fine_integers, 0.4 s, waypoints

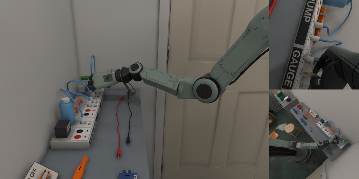R 863 14 68, 88 -25 -41, 31 94 10, 1, tips 21 40 129, 24 67 132, 8 54 75, -14 52 67. Base. Camera 106 768 467, 51 -77 -37, -84 -55 0
86294,1366,6848,3791,19546,-1086,135,2090,4014,12936,2434,6734,13166,816,5385,7524,-1350,5176,6745,0,0,0

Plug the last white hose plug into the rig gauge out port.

86324,1494,6544,3775,19586,-1138,0,2372,5350,12340,2721,5540,12455,820,5412,7495,-1349,5173,6753,6,0,-4
